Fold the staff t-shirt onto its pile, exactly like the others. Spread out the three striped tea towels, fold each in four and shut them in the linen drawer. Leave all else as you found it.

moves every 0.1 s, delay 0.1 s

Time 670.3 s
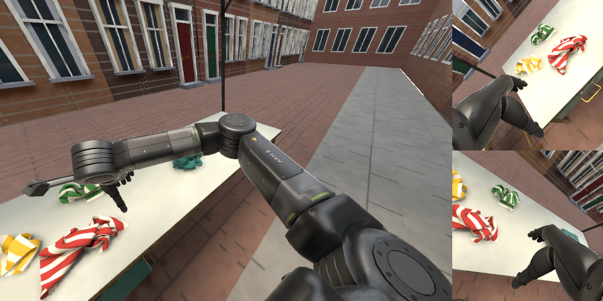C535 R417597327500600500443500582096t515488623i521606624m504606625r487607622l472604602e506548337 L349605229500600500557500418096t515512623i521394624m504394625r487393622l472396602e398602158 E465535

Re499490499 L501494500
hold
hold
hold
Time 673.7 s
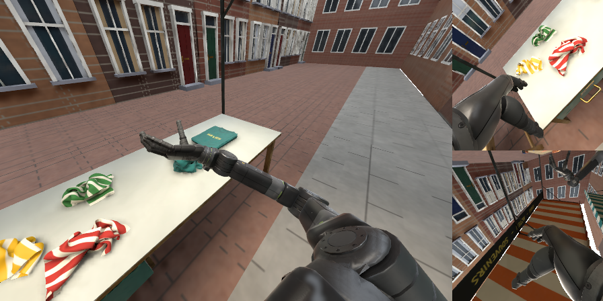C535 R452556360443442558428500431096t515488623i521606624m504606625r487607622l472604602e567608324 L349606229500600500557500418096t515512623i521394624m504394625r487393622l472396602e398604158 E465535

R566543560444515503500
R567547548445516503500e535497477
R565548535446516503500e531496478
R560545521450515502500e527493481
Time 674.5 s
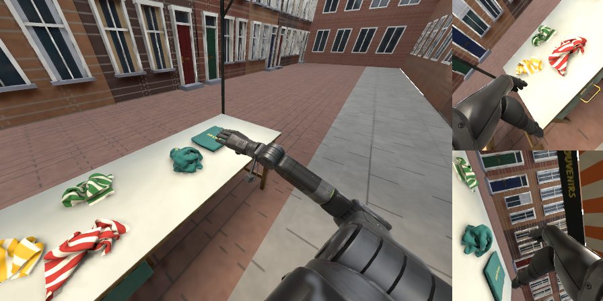C535 R504595391477562575418447519096t515488623i521606624m504606625r487607622l472604602e594602308 L349606229500600500557500418096t515512623i521394624m504394625r487393622l472396602e397604158 E465535

R539518488470514500500e512491493
R535514486473513499500e510491495
R532509485476512498500e509491496
R529507484478511498500e507492497 L500500501
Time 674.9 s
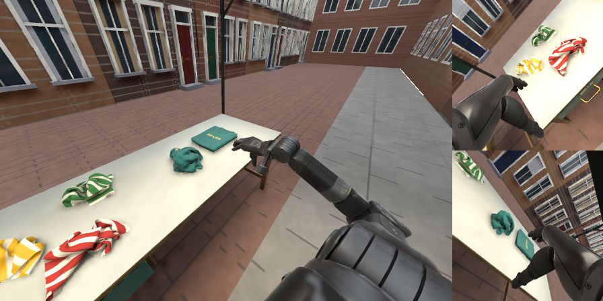C535 R521604385489589545425463555096t515488623i521606624m504606625r487607622l472604602e599599305 L349606229500600500557500418096t515512623i521394624m504394625r487393622l472396602e397604158 E465535

R526505484480511498500
R523503484483510498500
R520502485485508498500
R517501487487507498500
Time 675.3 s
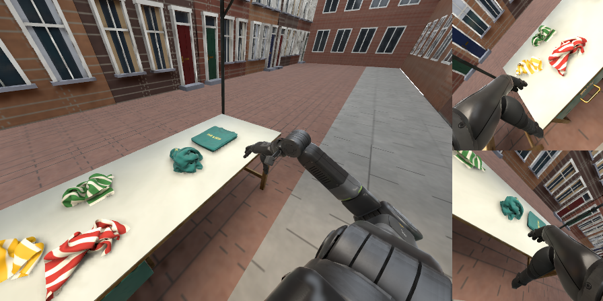C535 R532607377496598519434483573096t515488623i521606624m504606625r487607622l472604602e602597303 L349606229500600500557500418096t515512623i521394624m504394625r487393622l472396602e397604158 E465535

R514500490489506498500
R511499492492505498500
R508499493494504498500
R505500495496502499500
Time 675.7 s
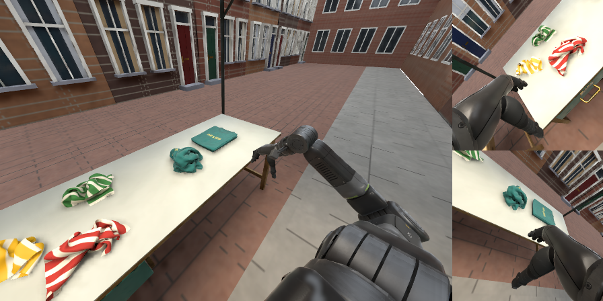C535 R538607372499600504441496581096t515488623i521606624m504606625r487607622l472604602e604595303 L349606229500600500557500418096t515512623i521394624m504394625r487393622l472396602e397604158 E465535

R502499498498501499500
hold
hold
hold
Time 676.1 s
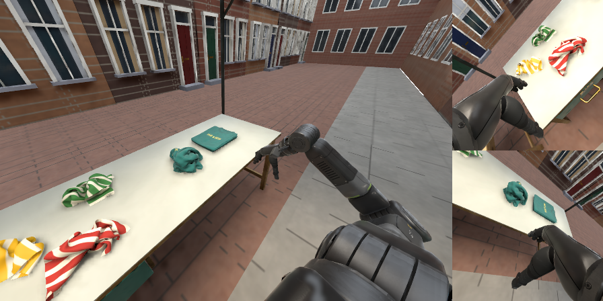C535 R540607370500600500443500582096t515488623i521606624m504606625r487607622l472604602e604594303 L349606229500600500557500418096t515512623i521394624m504394625r487393622l472396602e397604158 E465535

hold
hold
R499500502
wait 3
E505502
E526508
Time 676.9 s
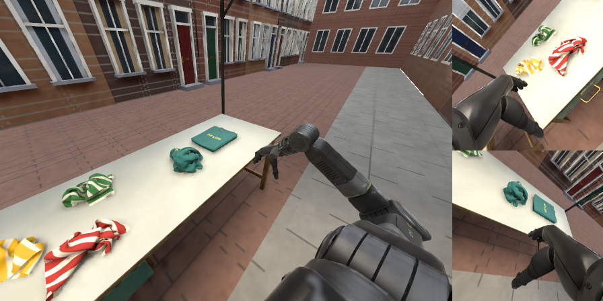C535 R540607370500600500443500582096t515488623i521606624m504606625r487607622l472604602e604594303 L349606229500600500557500418096t515512623i521394624m504394625r487393622l472396602e397604158 E465535

E557516
E588525
E606530
E604530
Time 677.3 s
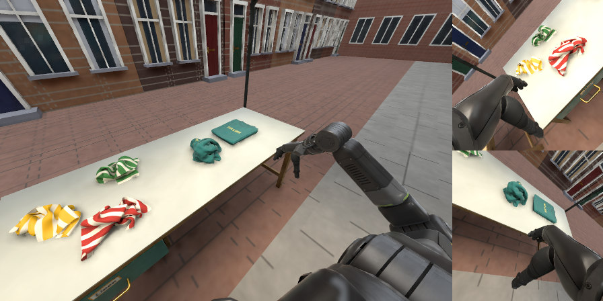C539 R574606356500600500465500594096t515488623i521606624m504606625r487607622l472604602e619592274 L354605267500600500535500406096t515512623i521394624m504394625r487393622l472396602e383602187 E480539

E582524
E549514
hold
hold
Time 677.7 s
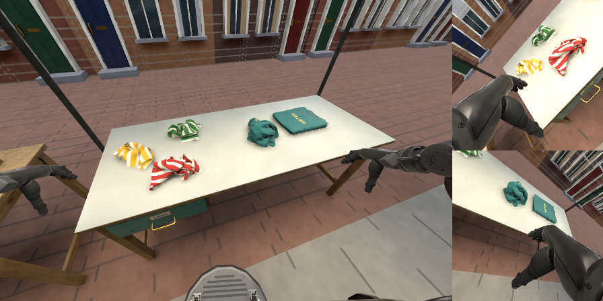C545 R612604325500600500498500600096t515488623i521606624m504606625r487607622l472604602e628590233 L374603314500600500502500400096t515512623i521394624m504394625r487393622l472396602e375600228 E499545

hold
hold
hold
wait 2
B502496501
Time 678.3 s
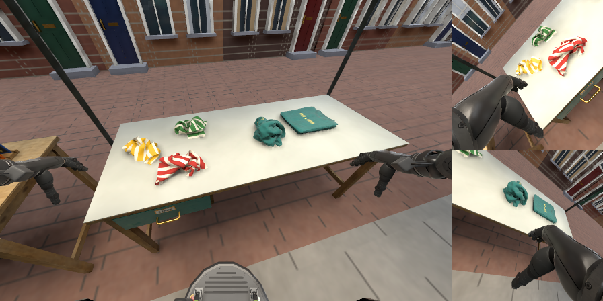C545 R613604323500600500500500600096t515488623i521606624m504606625r487607622l472604602e628590231 L376603316500600500500500400096t515512623i521394624m504394625r487393622l472396602e375600230 E500545

B504491502
B506485503
B509479504
B512474506
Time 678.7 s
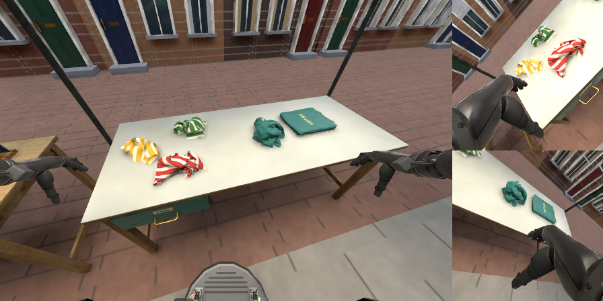C545 R614603323501600500500500600096t515488623i521606624m504606625r487607622l472604602e628590231 L376603316500600500500500400096t515512623i521394624m504394625r487393622l472396602e375600230 E500545

B514469507
B515464508
B517459508
B519455509
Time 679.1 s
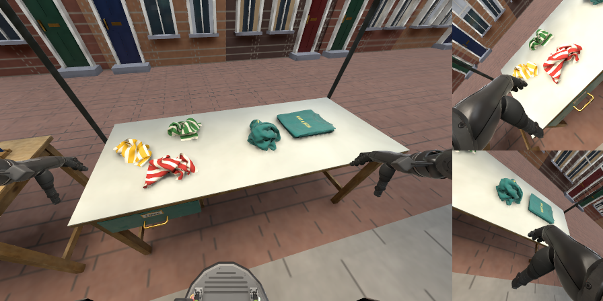C545 R614603323501600500500500600096t515488623i521606624m504606625r487607622l472604602e626590230 L376603316500600500500500400096t515512623i521394624m504394625r487393622l472396602e374600230 E500545

B522450511
B523447512
B525444512
B526442512
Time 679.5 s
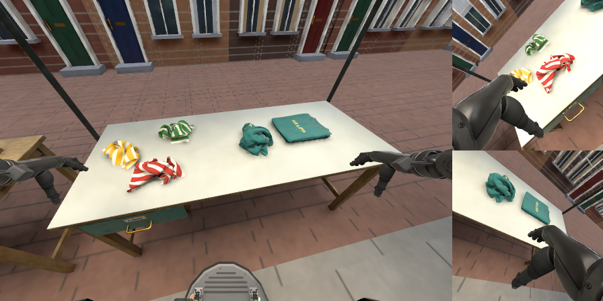C545 R613604323500600500500500600096t515488623i521606624m504606625r487607622l472604602e625590230 L376603316500600500500500400096t515512623i521394624m504394625r487393622l472396602e373600230 E500545

B527439513
B527437514
B529434514
B529434514
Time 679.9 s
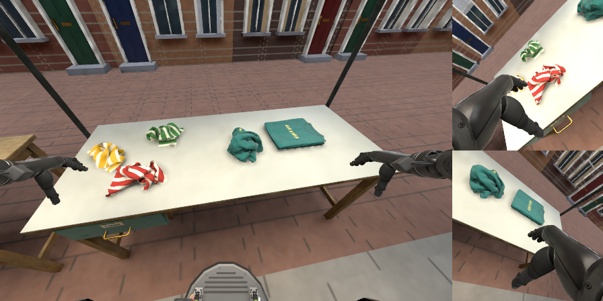C545 R613603323500600500500500600096t515488623i521606624m504606625r487607622l472604602e628590231 L376603316500600500500500400096t515512623i521394624m504394625r487393622l472396602e376600230 E500545

B529433514
B529434514
B530434514
B529435514
